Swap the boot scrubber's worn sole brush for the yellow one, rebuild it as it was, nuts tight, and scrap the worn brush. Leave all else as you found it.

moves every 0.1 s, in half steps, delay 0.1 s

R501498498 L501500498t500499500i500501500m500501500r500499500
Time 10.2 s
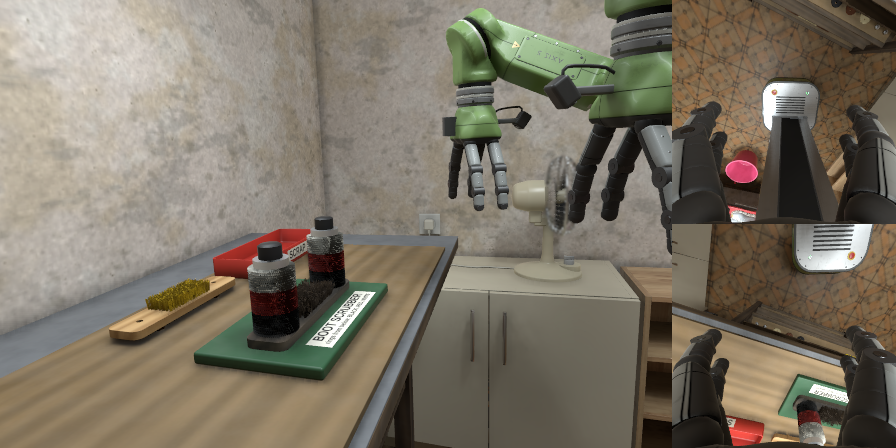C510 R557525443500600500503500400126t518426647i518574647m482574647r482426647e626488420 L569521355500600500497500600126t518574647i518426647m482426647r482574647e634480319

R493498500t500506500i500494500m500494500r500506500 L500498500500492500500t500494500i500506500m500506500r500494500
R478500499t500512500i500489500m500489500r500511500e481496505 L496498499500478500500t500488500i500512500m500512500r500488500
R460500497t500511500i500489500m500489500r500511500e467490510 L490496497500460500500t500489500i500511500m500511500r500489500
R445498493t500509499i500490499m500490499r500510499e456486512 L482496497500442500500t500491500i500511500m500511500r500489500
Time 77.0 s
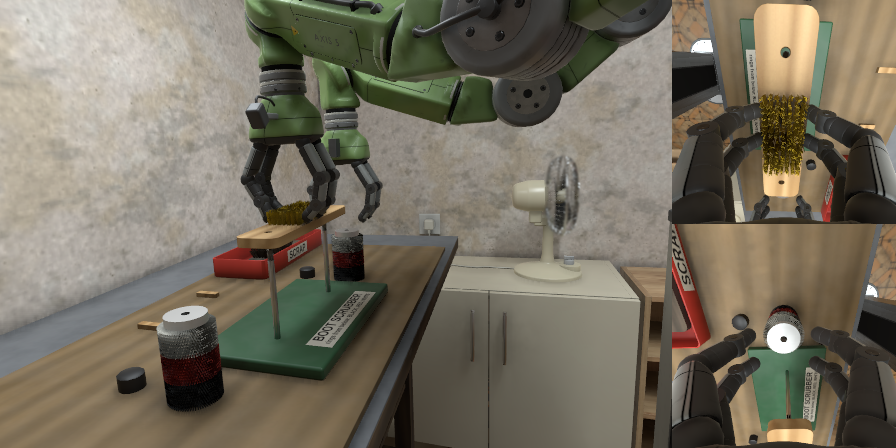C510 R502532455500600500594500466057t518463647i518536646m482536646r482464647e575486435 L484521402500600500406500533041t518528645i518471646m482471646r482527646e539476350

L502510501
L502510501
L500506500
L501506498
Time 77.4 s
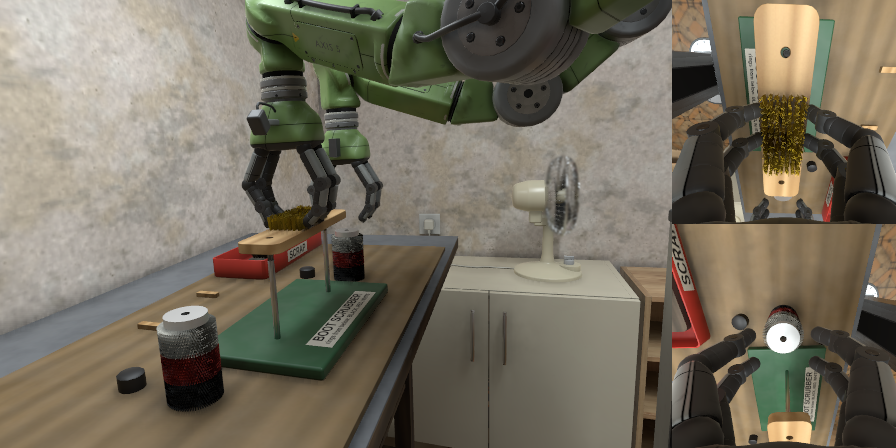C510 R502531455500600500594500466057t518463647i518536646m482536646r482464647e575486435 L484523402500600500406500533041t518528645i518471646m482471646r482527646e539477351

L501506498
hold
hold
hold
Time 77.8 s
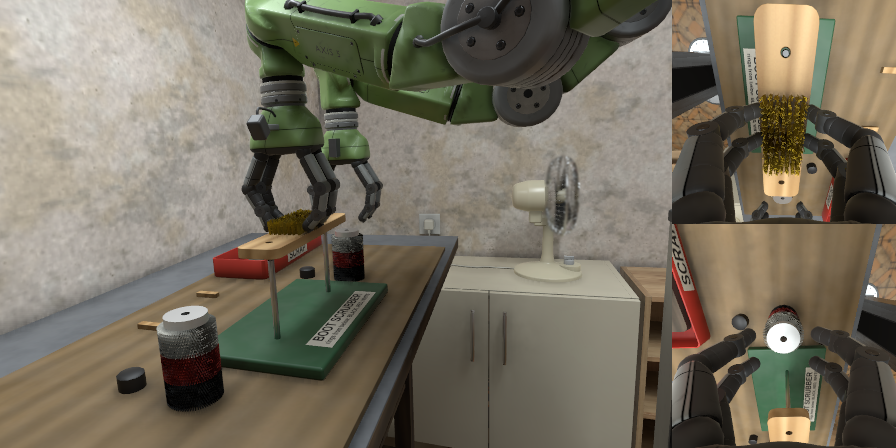C510 R502531455500600500594500466057t518463647i518536646m482536646r482464647e575486435 L483524402500600500406500533041t518528645i518471646m482471646r482527646e539477350

hold
hold
R500498500
hold
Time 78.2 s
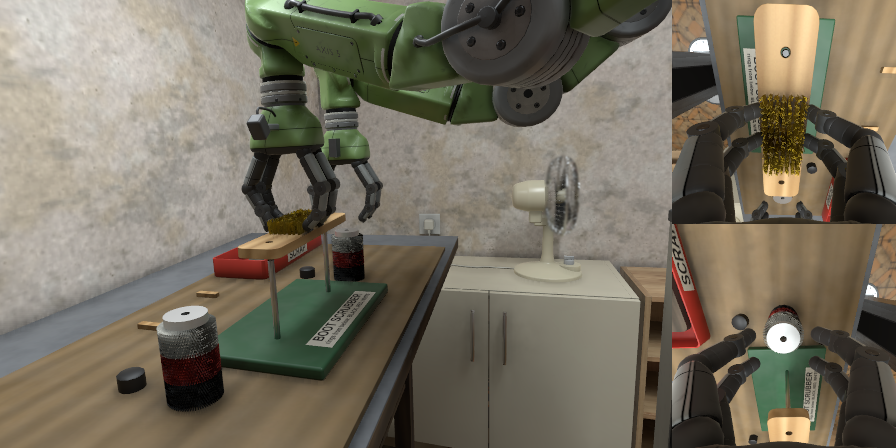C510 R502531455500600500594500466057t518463647i518536646m482536646r482464647e575486435 L483524402500600500406500533041t518528645i518471646m482471646r482527646e539477350

hold
hold
L504504498
L503508500
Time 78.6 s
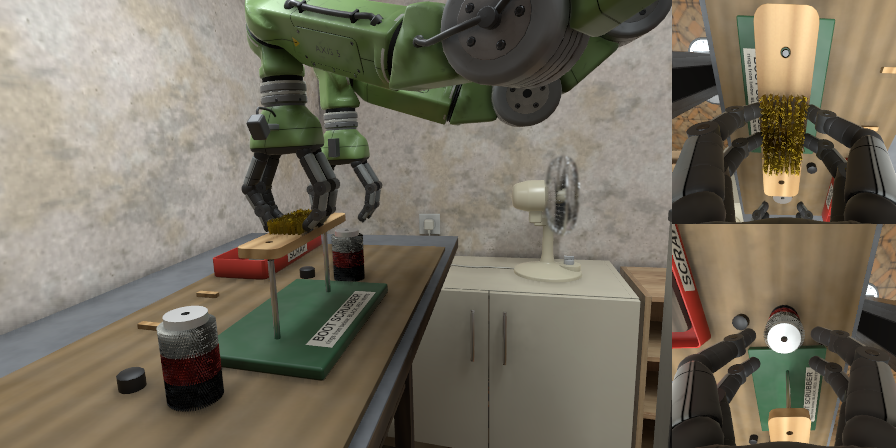C510 R502531456500600500594500466057t518463647i518536646m482536646r482464647e574486435 L483524402500600500406500533041t518528645i518471646m482471646r482527646e539477350

L501510498
L501510498
L501508498t501461481
L501504498
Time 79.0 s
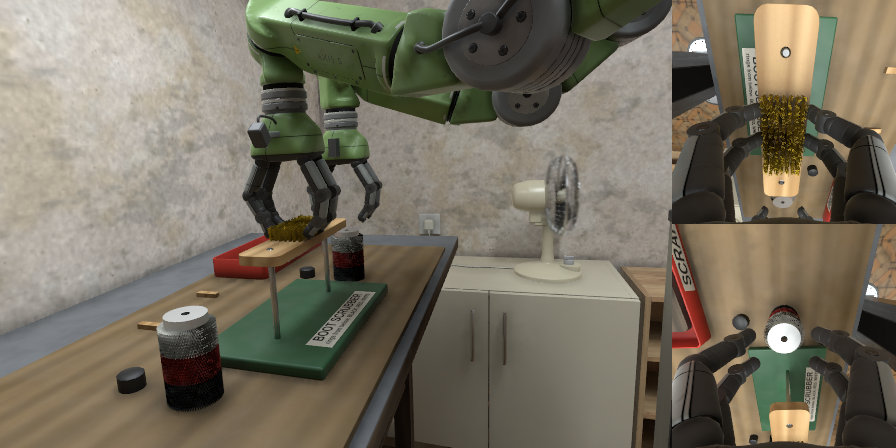C510 R502531456500600500594500466057t518463647i518536646m482536646r482464647e574486435 L484526402500600500406500533041t518528645i518471646m482471646r482527646e539479350

hold
L502500497
hold
L504500498
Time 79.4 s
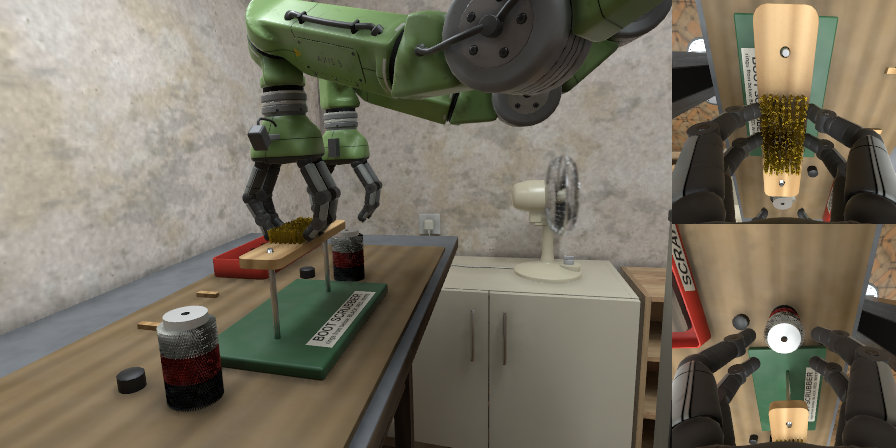C510 R502531456500600500594500466057t518463647i518536646m482536646r482464647e574486435 L484527402500600500406500533041t519528645i518471646m482471646r482528646e539479350

hold
L503500500
L502500501
L502500501
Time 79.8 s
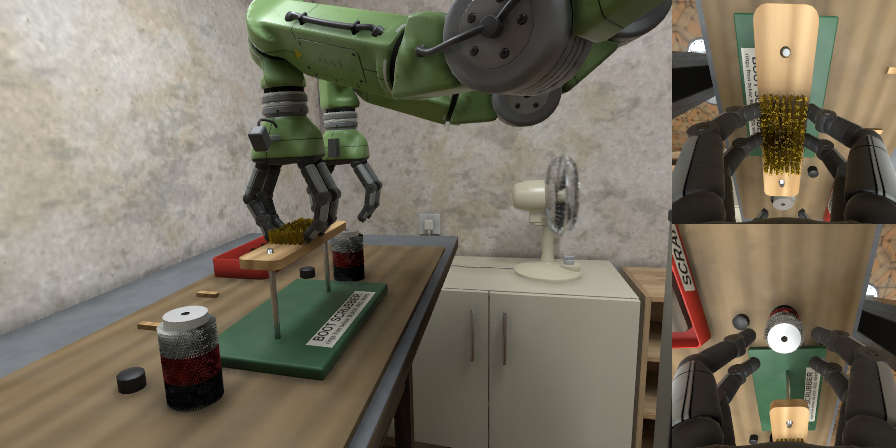C510 R502531456500600500594500466057t518463647i518536646m482536646r482464647e574486435 L484527402500600500406500534041t519528645i518471646m482471646r482528646e539479350

L501500498
L500500497
L500502497
L501504498
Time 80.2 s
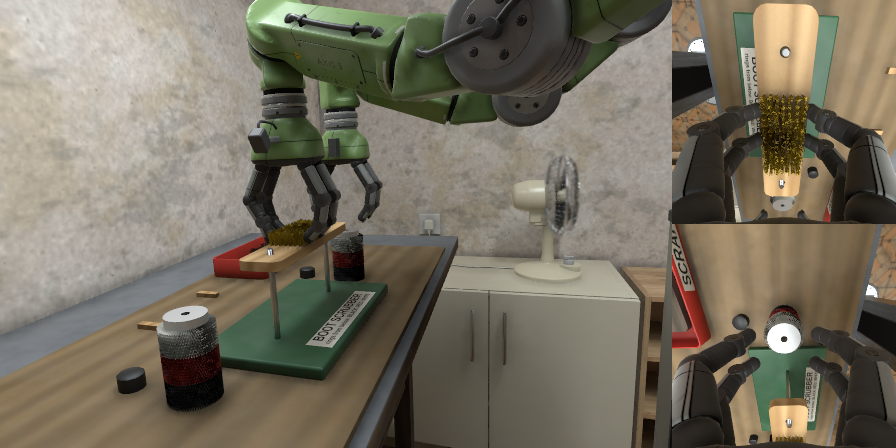C510 R502531456500600500594500466057t518463647i518536646m482536646r482464647e574486435 L483528402500600500406500533041t519528645i518471646m482471646r482528646e539479350

L504502498
hold
hold
L501520498
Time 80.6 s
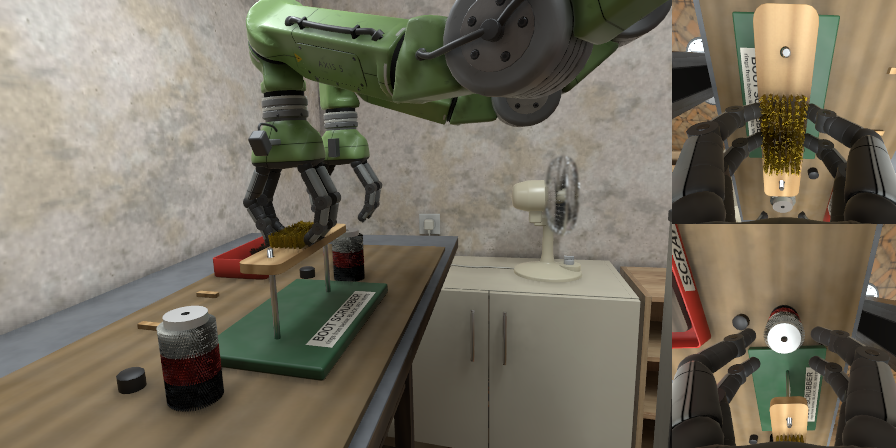C510 R502531456500600500594500466057t518463647i518536646m482536646r482464647e574486435 L484528402500600500406500533041t519528645i518471646m482471646r482528646e539480350

L501540498
L501550498
L501550498
L501548498
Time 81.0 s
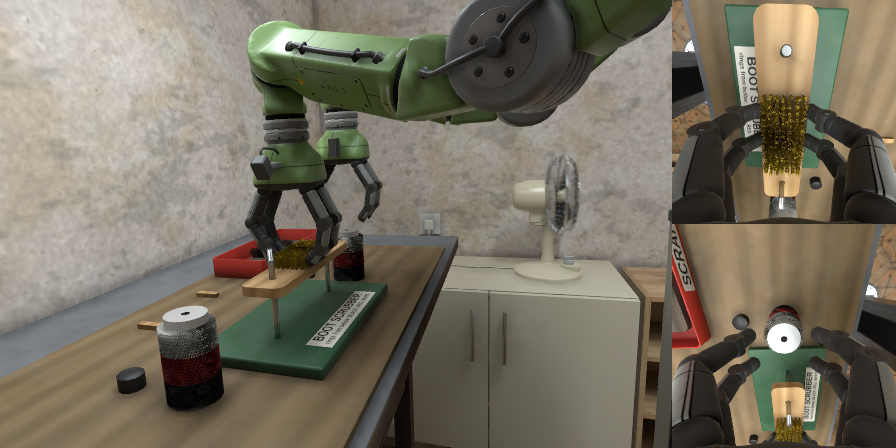C510 R502531456500600500594500466057t518463647i518536646m482536646r482464647e574486435 L483537402500600500406500534041t519528645i518471646m482471646r482528646e539483350

L501548498
L502548497
L504546498
L503536500
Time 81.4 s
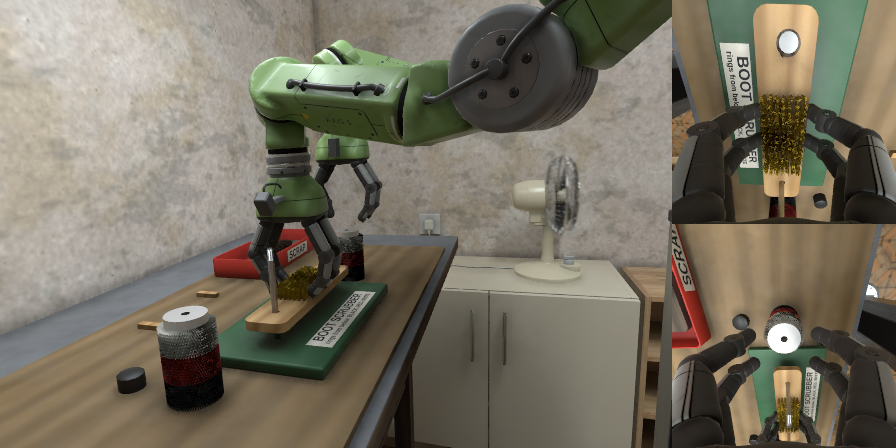C510 R502531456500600500594500466057t518463647i518536646m482536646r482464647e574486435 L484547402500600500406500533041t519528645i518471646m482471646r482528646e540487349

L501526498
L501512498
hold
hold
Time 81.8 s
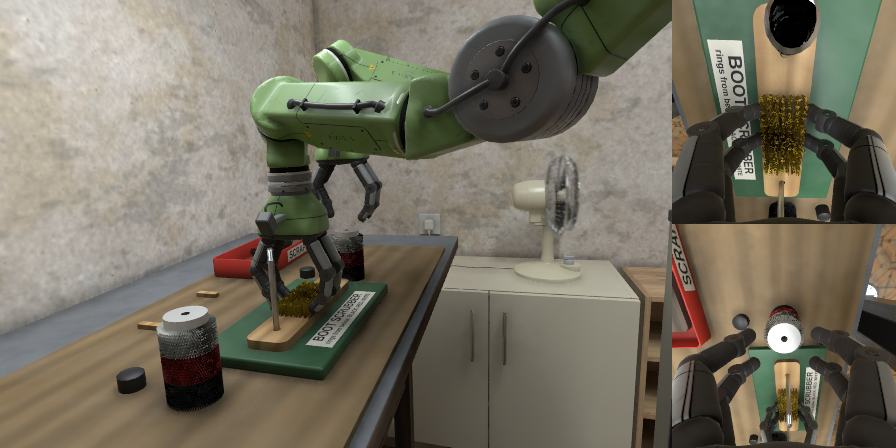C510 R502531456500600500594500466057t518463647i518536646m482536646r482464647e574486435 L483552402500600500406500534041t519528645i518471646m482471646r482528646e540489349

Lt500479493i500532488m500532488r500469488
Lt500499500i500501500m500501500r500499500
Lt500501500i500499500m500499500r500501500
Lt500501500i500499500m500499500r500501500
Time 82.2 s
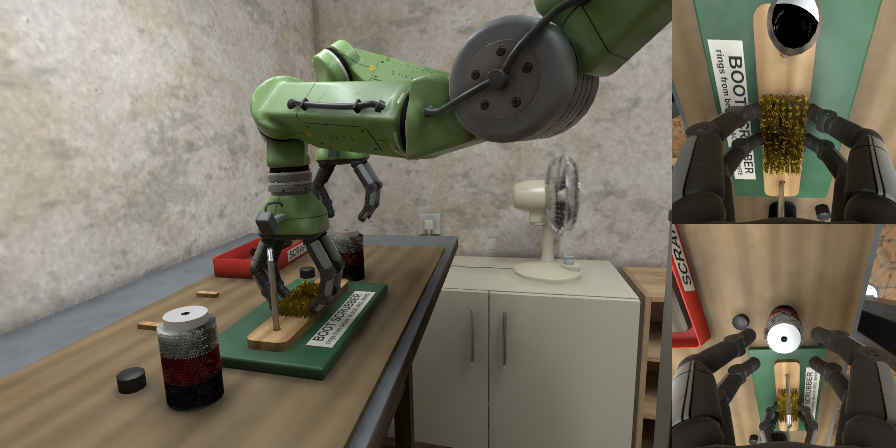C510 R502531456500600500594500466057t518463647i518536646m482536646r482464647e574486435 L483552402500600500406500533044t519529646i518469646m482469646r482529646e540489349

Lt500501500i500499500m500499500r500501500
Lt500502500i500499500m500499500r500501500
L501486498t500509500i500492500m500492500r500509500
L501470498t500510500i500492500m500492500r500510500
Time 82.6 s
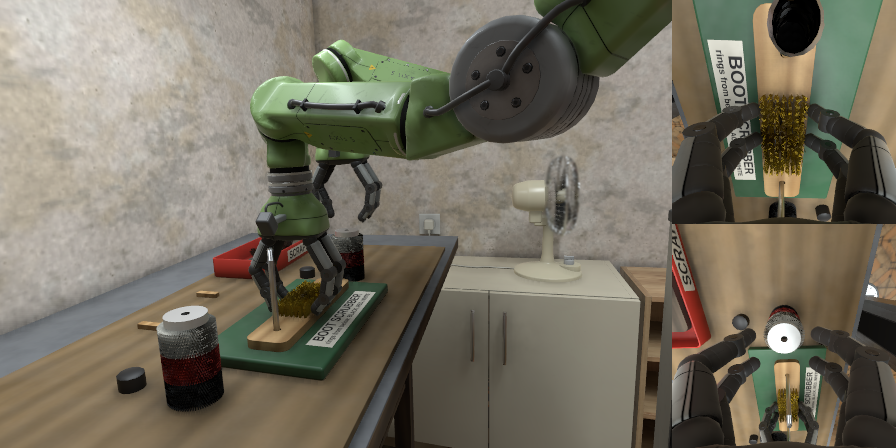C510 R502531456500600500594500466057t518463647i518536646m482536646r482464647e574486435 L484552402500600500406500533048t519532646i518467646m482467646r482531646e540489349

L501448498t500506500r500507500
L500436493
L494434475t500500501
L485442453
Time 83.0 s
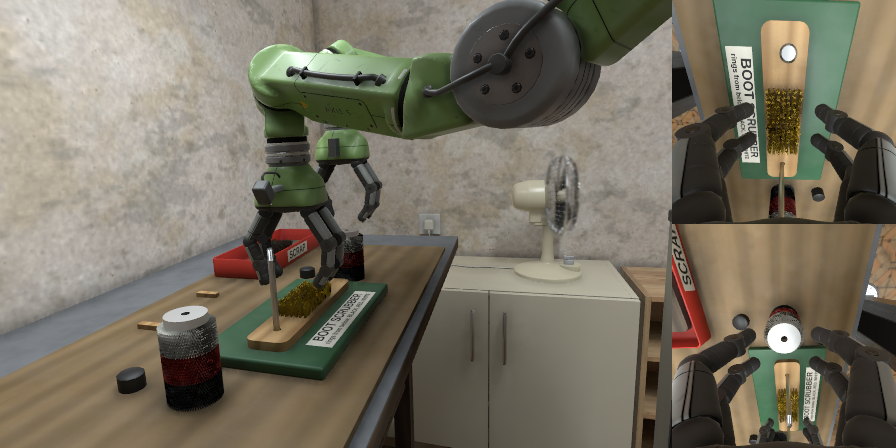C510 R502531456500600500594500466057t518463647i518536646m482536646r482464647e574486435 L483541401500600500406500533063t519540646i518460646m482460646r482539646e540486349

L475452431
L466462413
L451476402
L438488397i500500501
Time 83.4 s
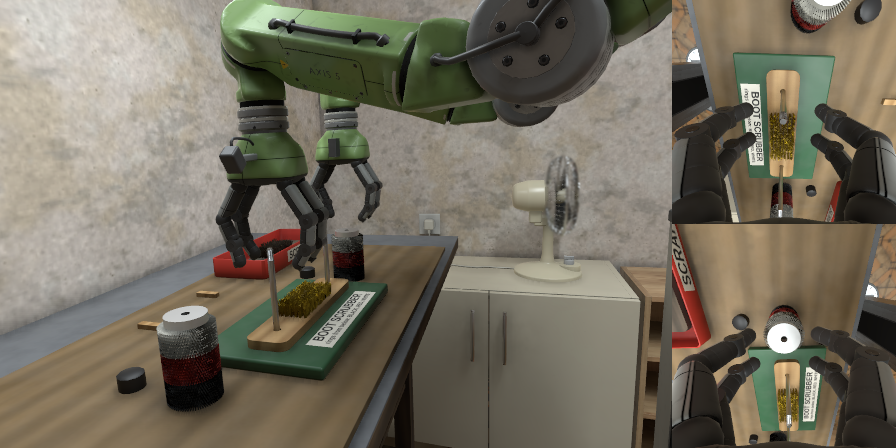C510 R502531456500600500594500466057t518463647i518536646m482536646r482464647e574486435 L477532386500600501406500533064t519540647i518460646m482460646r482539646e542482345

L431496397
L430502404
L442504421
L459502441
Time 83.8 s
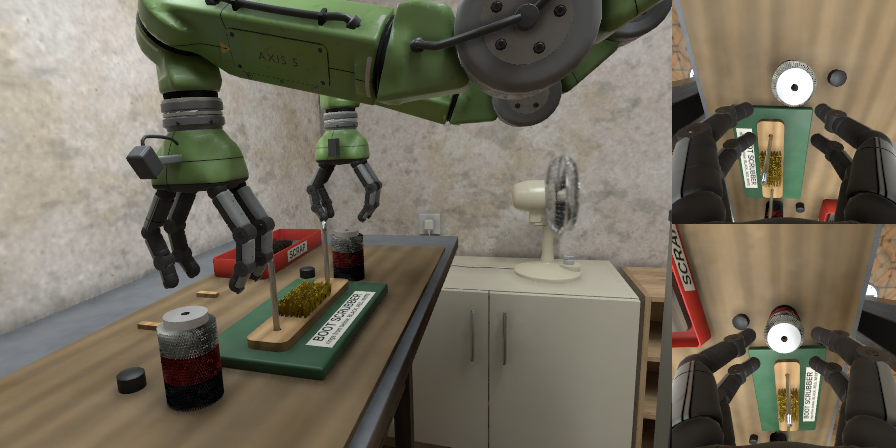C510 R502531455500600500594500466057t518463647i518536646m482536646r482464647e574486435 L463531365501600501406500533064t519540647i518460647m482460646r482539646e537480344

L479500469
hold
hold
L503498500
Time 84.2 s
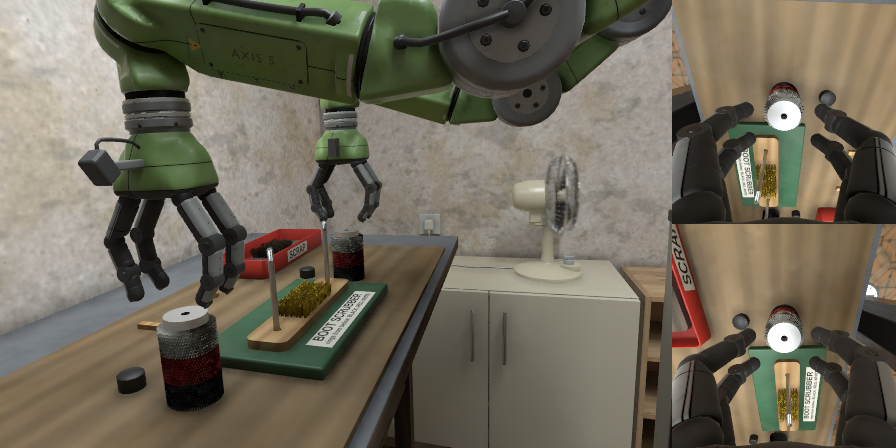C510 R502531455500600500594500466057t518463647i518536646m482536646r482464647e575486435 L459531359500600500406500533064t519540647i518460647m482460646r482539646e533479343

R502504501t500499500i500502501m500502501r500498500 L503504500t499498500i500502500m500502501r500499501
R500524500 L500524500t499493499i500509499m500509500r500491500
R501548498i500501500m500501500 L500546500t500499500i500502500m500502501r500498501
R501566498 L500564500m500499500r500501500
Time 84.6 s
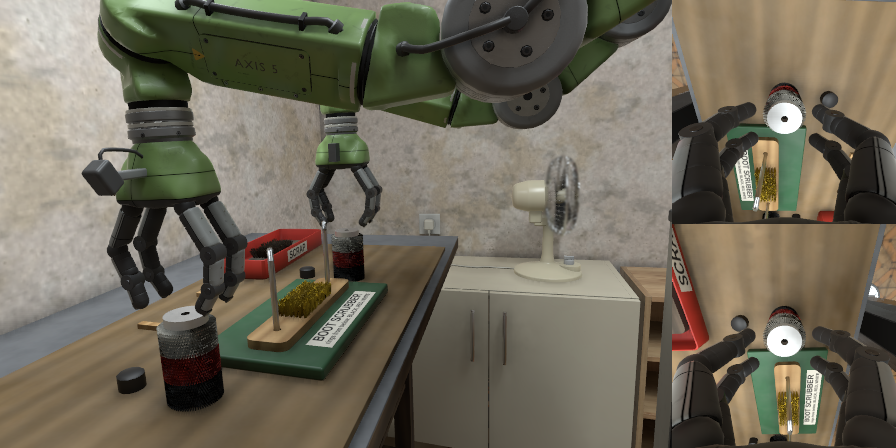C510 R502535456500600500594500466059t518463647i518538647m482538647r482462647e574487435 L459535359500600500406500533055t518536646i518465647m482465647r482535646e533480343

R503572500 L503574500i500497500r500503500
R503568500 L503570500t500501500
R503560500 L503560500
R503550500 L502548501
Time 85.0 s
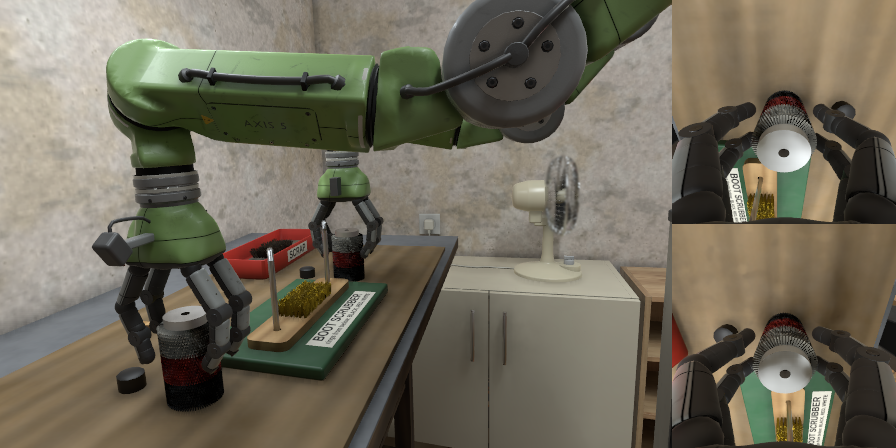C510 R502550456500600500594500466059t518462647i518538646m482538646r482462647e576492434 L459550359501600500406501533060t519538647i518462647m482462647r482538647e534486343

R503540500 L503538500
R503522500 L503522500
hold
hold
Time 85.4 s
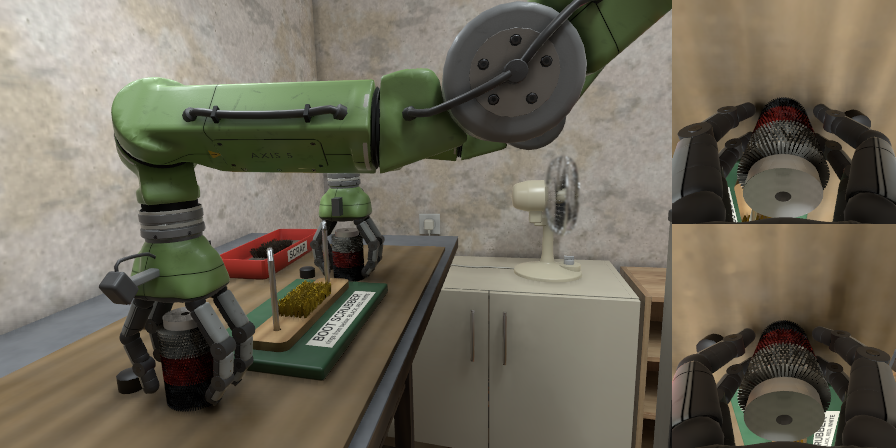C510 R502557455500600500594500466059t518462647i518538646m482538646r482462647e576494434 L459557359500600500406500533060t519538647i518462647m482462647r482538647e534489343

R503498500
hold
hold
hold
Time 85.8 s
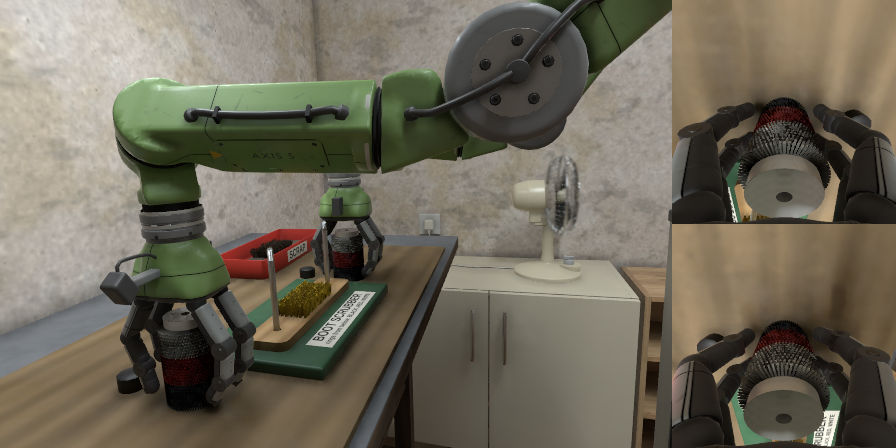C510 R502557455500600500594500466059t518462647i518538646m482538646r482462647e576494434 L459557359500600500406500533060t519538647i518462647m482462647r482538647e534489343

L502498501
hold
hold
hold
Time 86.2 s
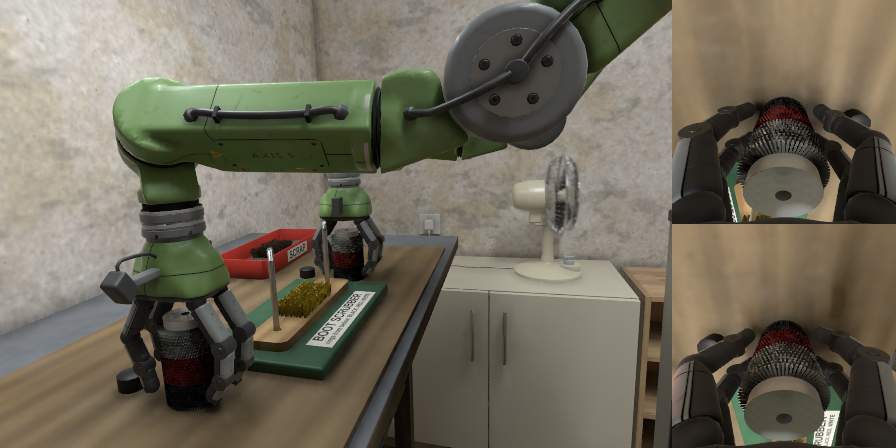C510 R502557455500600500594500466059t518462647i518538646m482538646r482462647e576494434 L459556359500600500406500533060t519538647i518462647m482462647r482538647e534489343

Rt500506500i500495500m500495500r500506500 Lt500494500i500506500m500506500r500494500
Rt500511500i500489500m500489500r500511500 Lt500489500i500511500m500511500r500489500
Rt500511500i500488500m500488500r500512500 Lt500488500i500512500m500512500r500488500
Rt500506499i500491499m500491499r500509498 Lt500494498i500509498m500509498r500491498
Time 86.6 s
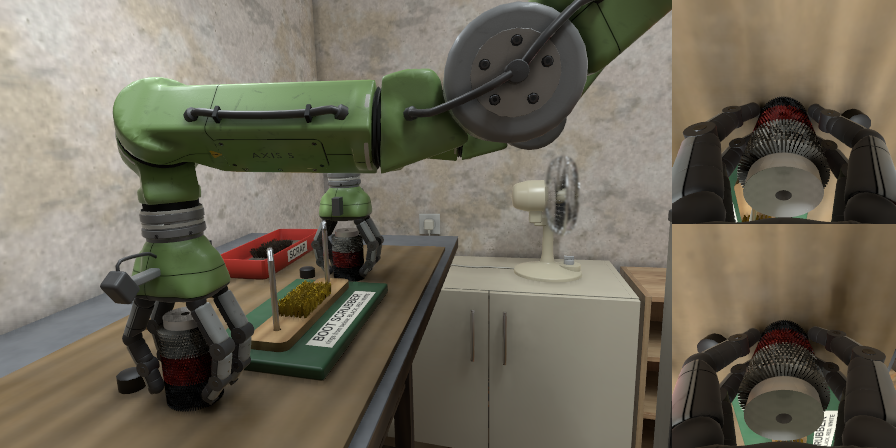C510 R502556455500600500594500466046t518470647i518531647m482531647r482469647e576494434 L459556359500600500406500533046t519530647i518469647m482469647r482531647e534489343

Rt500512496i500482495m500482495r500517494 Lt500487496i500520494m500520494r500481494
Rt500521493i500470489m500471489r500529489 Lt500479492i500531488m500531488r500469488
R501492498t500522492i500468488m500469488r500530488 L502492501500502500500t500477492i500532488m500532488r500468488
R501480498500504500500r500529489 L502478501500506500500
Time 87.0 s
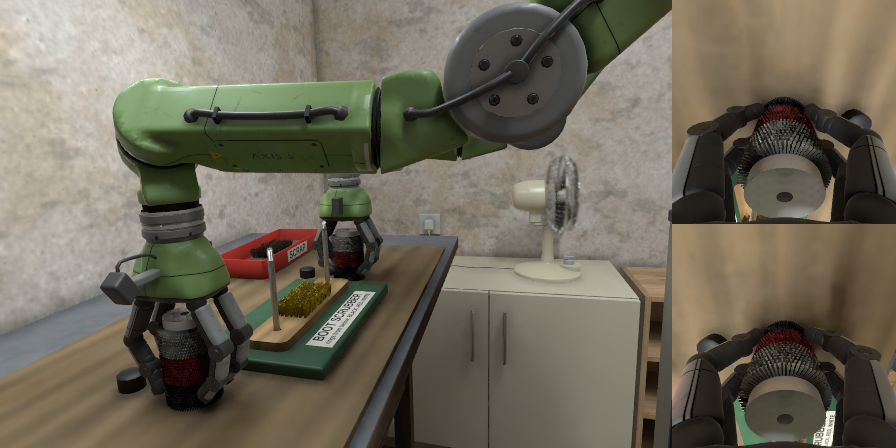C510 R502557455500600500594500466041t519472646i518529646m482529646r482472646e576494434 L459557359500600500406500534040t519528646i518472646m482472646r482528646e534489343

R501462496500510500500 L503460502499510502500t499479493
R501444496500516500500 L506440502500514500500
R502422494500520500500 L506420505500520500500
R500406493500524500500e490466503 L506406505500524500500
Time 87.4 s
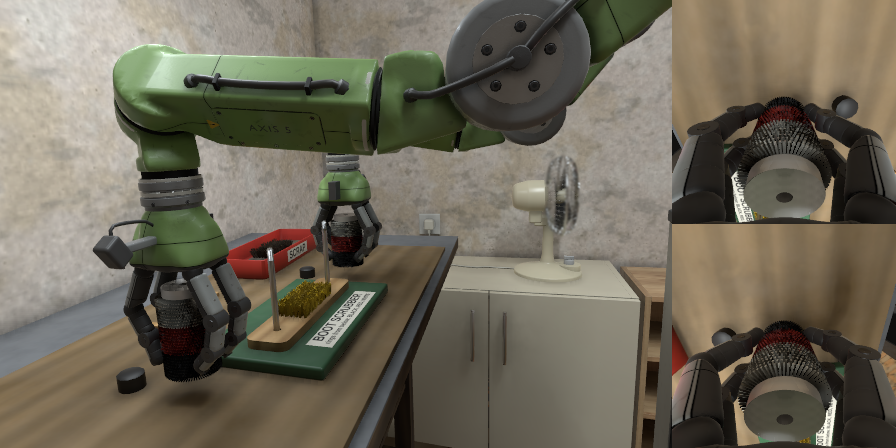C510 R502547455500600500591500458040t519472646i518528646m482528646r482473646e576493434 L459547360500600500409500541040t519528646i518472646m482472646r482528646e535487343

R497404488500526500500e486460502 L510402510500528500500
R495410481498528499500 L515410517500528500500
R491426468498528499500 L524426528501528498500
R487442457500528500500 L531444539500528497500
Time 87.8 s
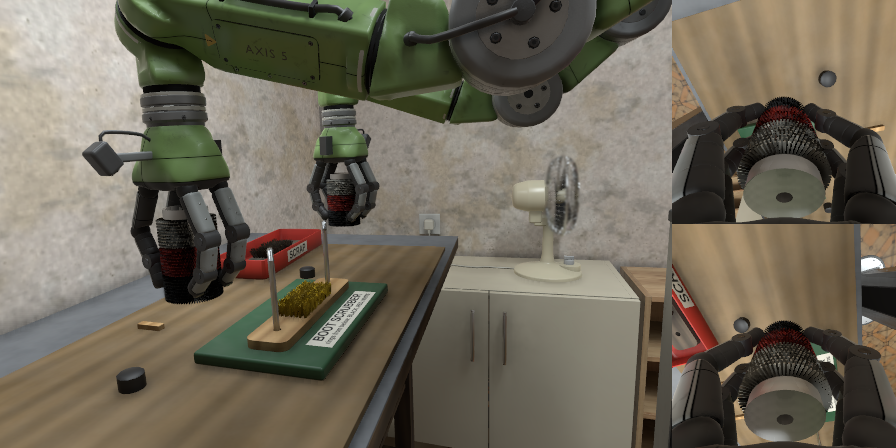C510 R501528452499600500581500442040t519472646i518528646m482528646r482473646e574486434 L461528363499600500419499559040t519528646i518472646m482472646r482528646e535479343

R484460442500526500500e484476495 L540462550498526499500
R479476429498526499500e480480493 L547478561500526500500e517504508
R478490423498524499500e480486490 L551490564501524498500e515516507
R479496429500522500500e479494489 L549498560501522498500
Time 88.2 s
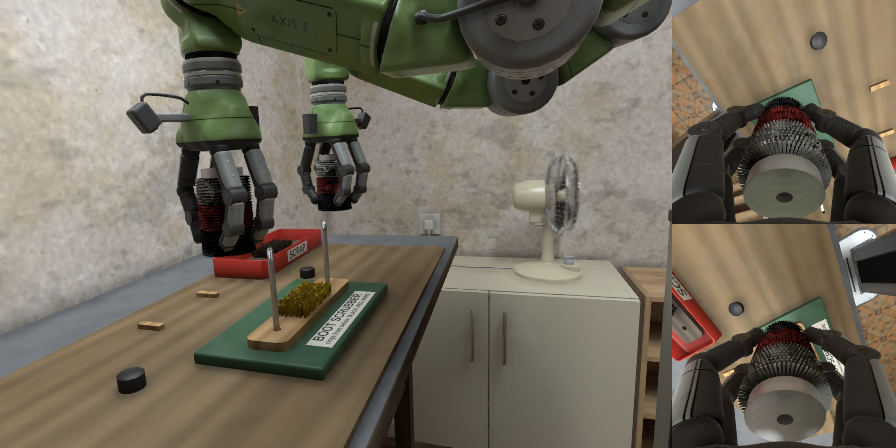C510 R497521439500600500568500427040t519472646i518528646m482528646r482473646e571481433 L470521374499600500432500573040t519528646i518472646m482472646r482528646e539476344

R482500441500516500500 L540502550500518500500
R487502457497512500500 L530502536500512500500
R494500475499508502500 L519500522501506498500
R500498490
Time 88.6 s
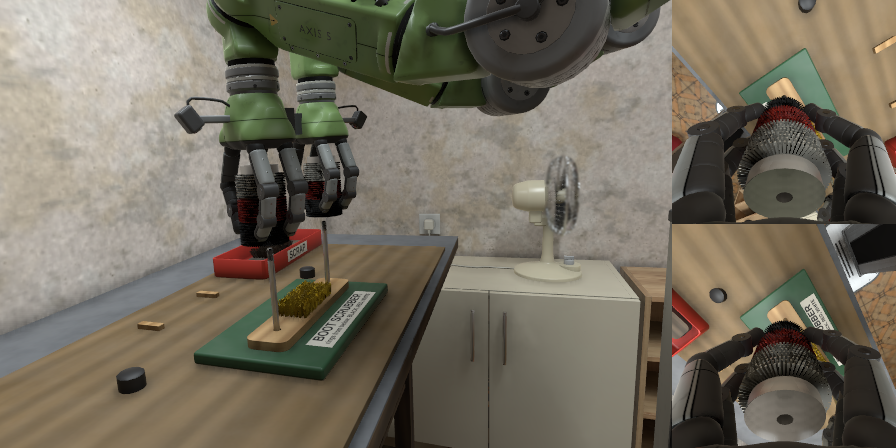C510 R493522427500600500559500420040t519472646i518528646m482528646r482473646e567481431 L477522384499600499441500581040t519528646i518472646m482472646r482528646e541478345

hold
hold
hold
R503502500498500499500 L503502500
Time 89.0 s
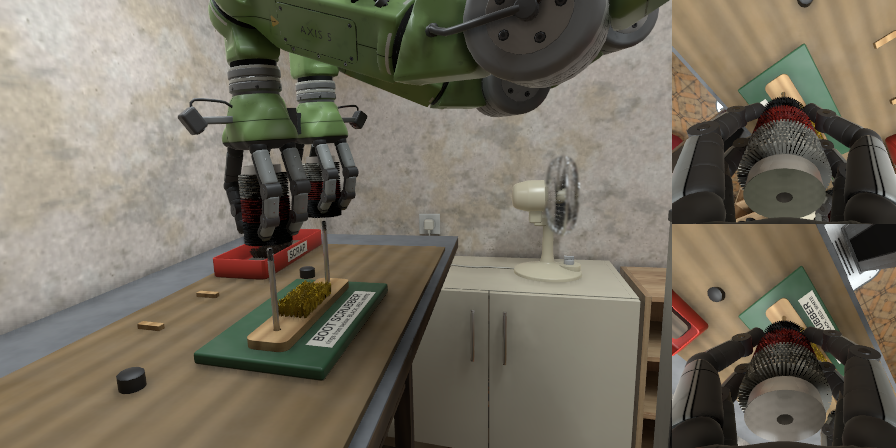C510 R493522427500600500559500419040t519472646i518528646m482528646r482473646e567481431 L477522385500600500441500581040t519528646i518472646m482472646r482528646e541478345

R500506500500500497500 L503508500
R500508500 L503510500
R503508500 L501508498
R503508500 L501506498
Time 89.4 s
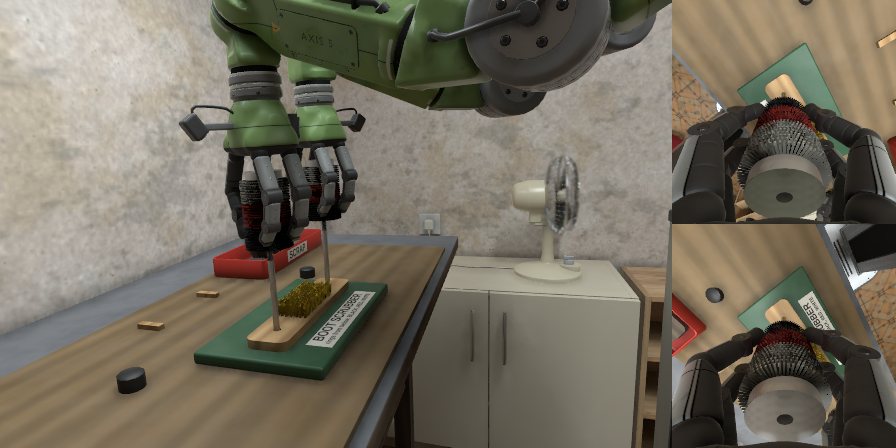C510 R493523427501600500559499419040t519472646i518528646m482528646r482473646e566481431 L477524385500600500441500581040t519528646i518472646m482472646r482528646e541479345

R503506500i501469488m501470489r501528490 L503504500
L503502500
hold
hold
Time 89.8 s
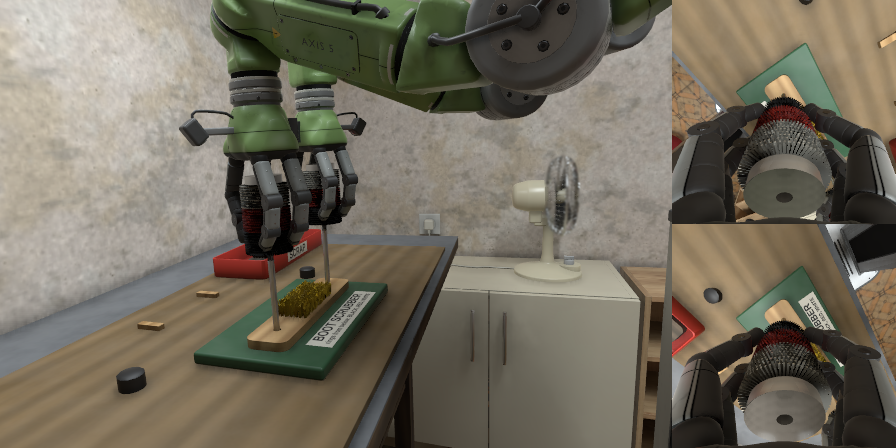C510 R493524427501600500559499419040t519472646i518528646m482528646r482472646e566482431 L477525384500600500441500581040t519528646i518472646m482472646r482528646e541479345

Ri501469488m501471489r501528490
Ri501469488m501471489r501528490
R503502500i501469488m501471489r501528490 L503502500
R503506500i501469488m501470489r501528490 L503506500
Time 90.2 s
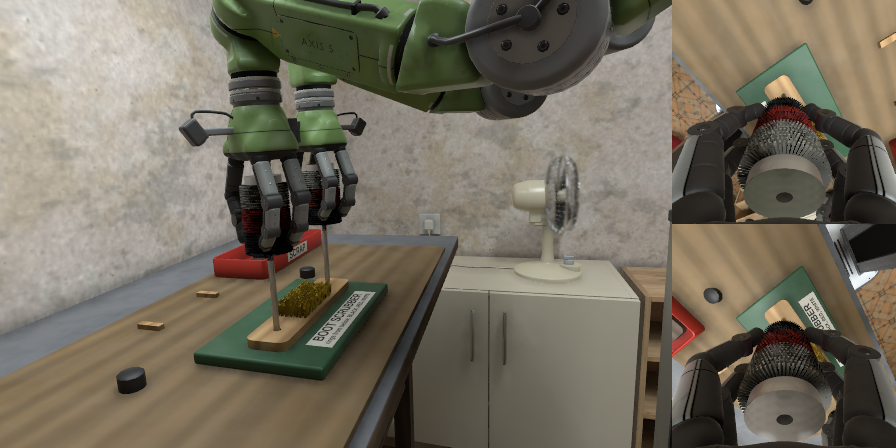C510 R493525427501600500559499419040t519472646i518528646m482528646r482472646e566482431 L477525384500600500441500581040t519528646i518472646m482472646r482528646e541479345

R501508498i501469488m501470489r501528490 L503508500
R501508498500498500500i501469488m501471489r501528490 L503508500
R501508498500488500500i501469488m502471489r502528490 L501508498500490500500i501531489m501530489r501469488
R501506498500478500500i502469488m502471489r502528490 L500506500500478500500i501531489m501530489r501469488
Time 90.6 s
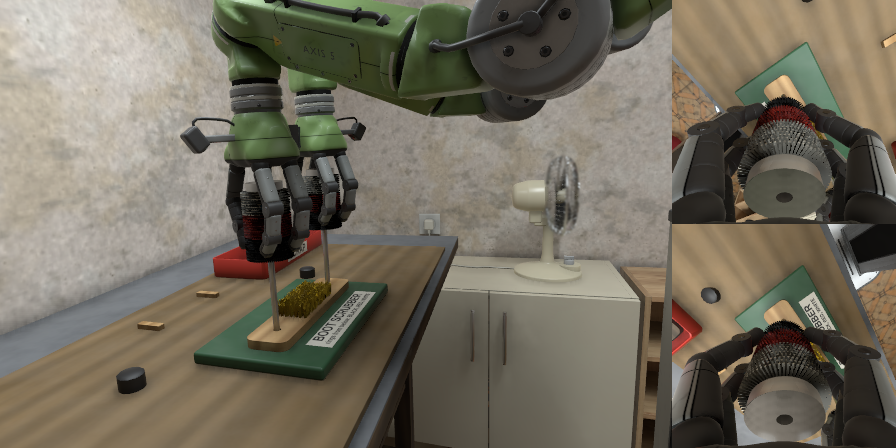C510 R493527427501600500560499420040t519472646i518528646m482528646r482472646e566483431 L478527384500600500441500580040t519528646i518472646m482472646r482528646e542480345

R501502498502474501500i502469488m502471489r502528490 L501502498502474501500i501531488m501530488r501469488
R504500498502474501500i502469488m502471489r502528490 L504500498499474502500i501531488m501530488r501469488
R504500498500472500500i502469488m502470489r502528490 L504500498499472502500i501531488m501530488r501469488
R503500500500472500500i502469488m502471489r502528490 L503500500500472500500i501530489m501530489r501469488
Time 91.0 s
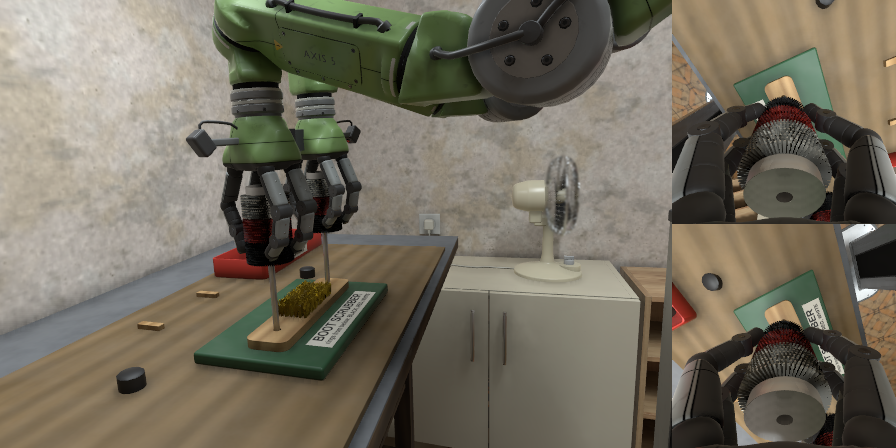C510 R493527427501600501574500433040t519472646i518528646m482528646r482472646e567483431 L477528384500600500426500568040t519528646i518472646m482472646r482528646e542482345

R504500501500474500500i502469488m502471489r502528490 L503500500500472500500i501530488m501530489r501469488
R504502501500474500500i502469488m502471489r502528490 L502500501500474500500i501531488m501530489r501469488
R502500501500472500500i502469488m502471489r502528490 L502500501500474500500i502531488m502530489r502469488
R500500500500472500500i502469488m502471489r502528490 L502500501500474500500i502531489m502530489r502469488
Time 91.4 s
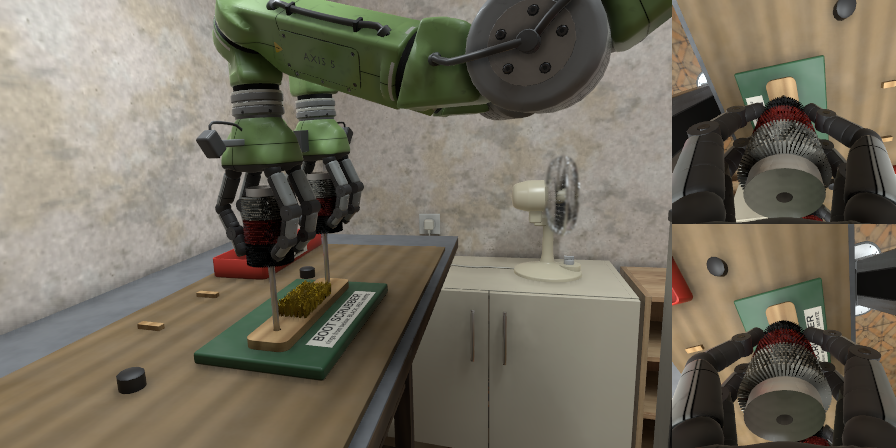C510 R493528427501600501586500449040t519472646i518528646m482528646r482472646e567482431 L477528385500600500414500552040t519528646i518472646m482472646r482528646e541483345

R500498500499474502500i502469488m502471489r502528490 L501498498500472500500i502531489m502530489r502469488
R501500498499476502500i502469488m502471489r502528490 L501500498500474500500i502531488m502530489r502469488
R501500498500484500500i502469488m502471489r502528490 L503502500500484500500i502531488m502530489r502469488
R503502500i502469488m502471489r502528490 L503502500i502531488m502530489r502469488
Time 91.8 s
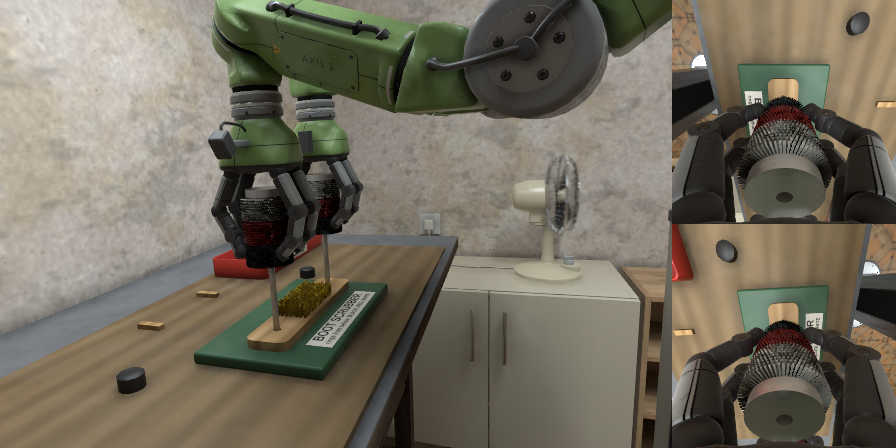C510 R493528427501600500594500466040t519472646i518528646m482528646r482472646e568482431 L477529385500600500406500534040t519528646i518472646m482472646r482528646e541484345

Ri502469488m502471489r502528490 Li502531488m502530489r502469488
Ri502469488m502471489r502528490 Li502531488m502530489r502469488
Ri502469488m502471489r502528490 Li502531488m502530489r502469488
Ri502469488m502471489r502528490 Li502531488m502530489r502469488
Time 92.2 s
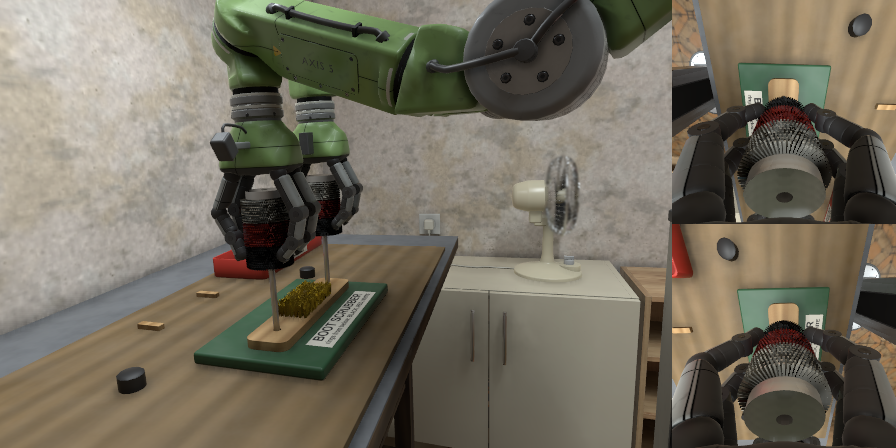C510 R493529427501600501594499467040t519472646i518528646m482528646r482472646e568482431 L477529385500600500406500534040t519528646i518472646m482472646r482528646e541485345

R503500500i502469488m502471489r502528490 L503500500i502531488m502530489r502469488
R504508498500500503500i502469488m502471489r502528490 L503508500500500503500i502531488m502530489r502469488
R504518498i502469488m502471489r502528490 L503518500i502531488m502530489r502469488
R503522500i502469488m502471489r502528490 L503522500i502531488m502530489r502469488
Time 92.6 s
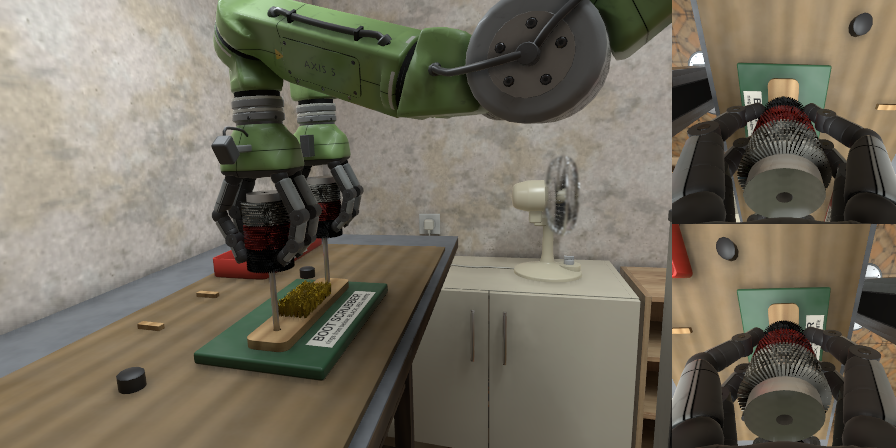C510 R493530427500600501594500467040t519472646i518528646m482528646r482472646e568483431 L477530385499600500406499534040t519528646i518472646m482472646r482528646e541485345

R501522498i502469488m502471489r503528490 L503522500i502531488m502530489r502469488
R501520498i503469487m503471489r503528490 L501520498i502531488m502530489r502469488
R503518500i503469487m503471489r503528490 L501518498i502531488m502530489r502469488
R503520500i503469488m503471490r503528491 L503520500i502531488m502530489r502469488
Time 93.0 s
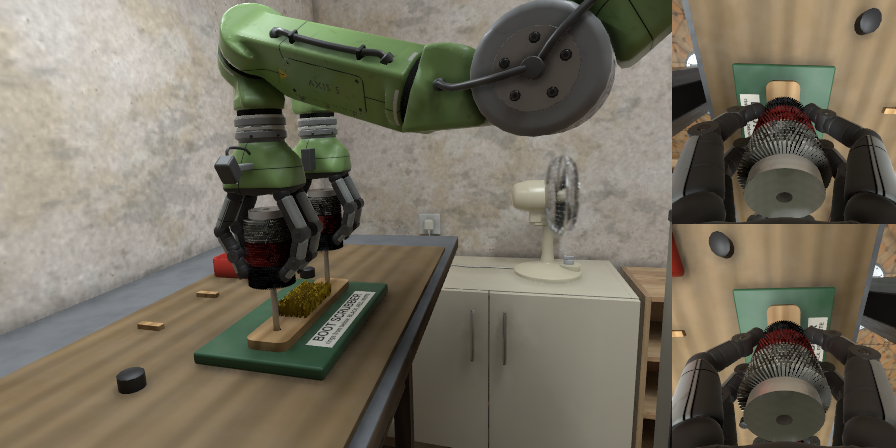C510 R493535427500600501594500467040t519472646i518528646m482528646r482472646e569485431 L477535385499600500406499534040t519528646i518472646m482472646r482528646e542488345

R501520498t499521493i503470488m503471489r503528490 L503520500i502531488m502530489r502469488
R501518498i503470488m503471489r503528490 L503516500i502531488m502530489r502469488
R503514500i503470488m503471489r503528490 L501514498i502531488m502530489r502469488
R503512500i503470488m503471489r503528490 L501512498i502531488m502530489r502469488
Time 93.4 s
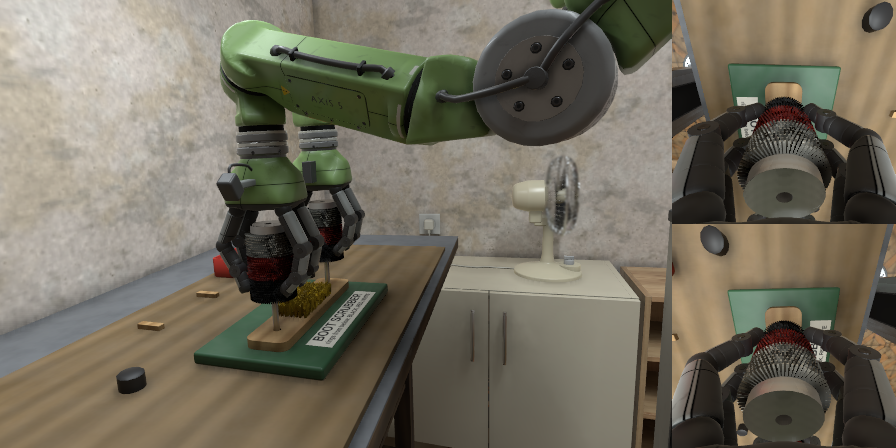C510 R493539427500600501594500467040t519472646i518528646m482528646r482472646e569487431 L478540385499600500406499534040t519528646i518472646m482472646r482528646e543490344

R501510498i503470488m503471489r503528490 L503512500i502531488m502530489r502469488
R503510500i503470488m503471489r503528490 L503512500i502531488m502530489r502469488
R503512500i503470488m503471489r503528490 L503510500i502531488m502530489r502469488
R503512500i503470488m503471489r503528490 L501510498i502531488m502530489r502469488
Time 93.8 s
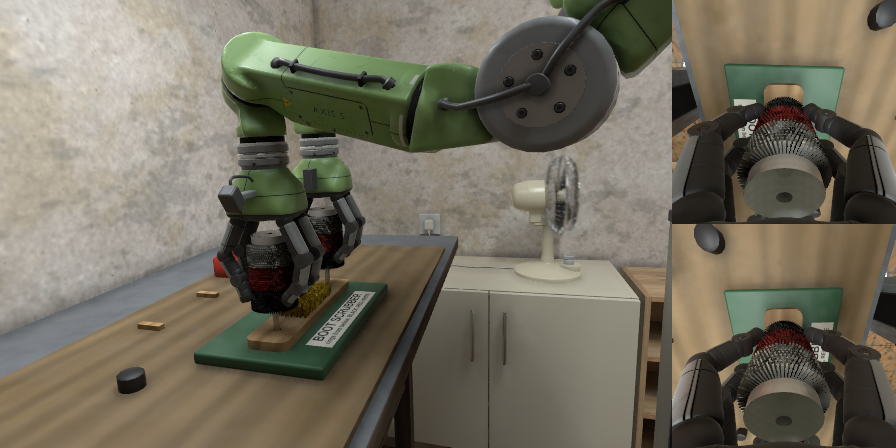C510 R493542427500600501594500467040t519472646i518528646m482528646r482472646e569488431 L478543385499600500406499534040t519528646i518472646m482472646r482528646e543491344

R501512498i503470488m503471489r503528490 L501512498i502531488m502530489r502469488
R503514500i503470488m503471489r503528490 L503514500i502531488m502530489r502469488
R503514500i503470488m503471489r503528490 L503514500i502531488m502530489r502469488
R501514498i503470488m503471489r503528490 L503514500i503531488m503530489r502469488
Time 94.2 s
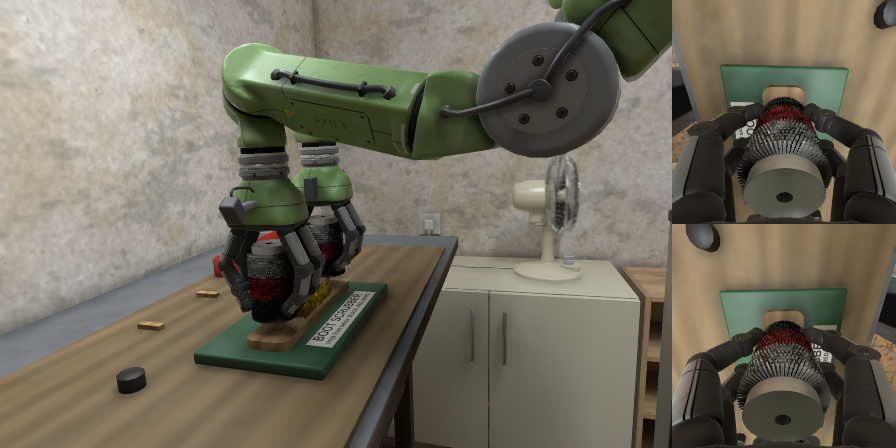C510 R493546427500600501594500467040t519472646i518528646m482528646r482472646e570489431 L478546384499600500406499534040t519528646i518472646m482472646r482528646e543492344

R501514498i503470488m503471489r503528490 L502514501i503531488m503530489r503469488
R503514500i503470487m503471489r503528490 L503514500i503531488m503530489r503469488
R503514500i503470487m503471489r503528490 L501514498i503531488m503530489r503469488
Ri503470488m503471489r503528490 L501508498t498479493i503531488m503530489r503469488
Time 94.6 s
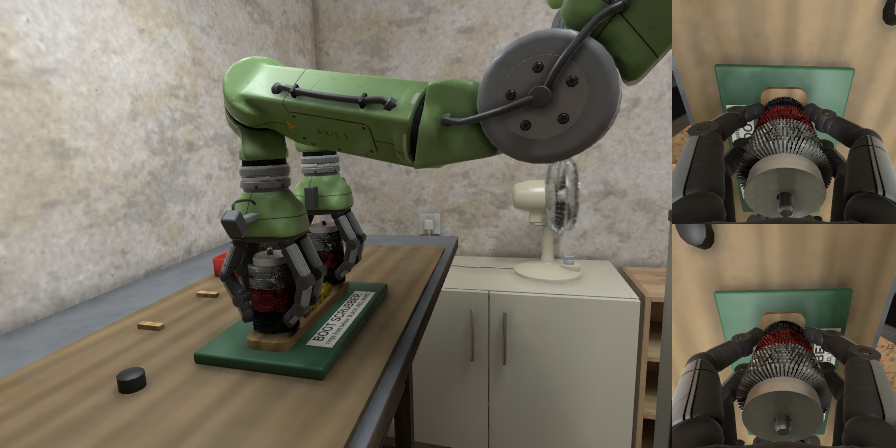C510 R493549427500600501594500467040t519472646i518528646m482528646r482472646e570490431 L478549385499600500406499534040t519528646i518472646m482472646r482528646e543493344

Ri503470488m503471489r503528490 Li503531488m503530489r503469488
R501498498i503470488m503471489r503528490 Li503531488m503530489r503469488
Ri503470488m503471489r504528490 Li503531488m503530489r503469488
Rt499516495i503477492m503478493r503522494 Lt499484495i502524492m502523493r502476492
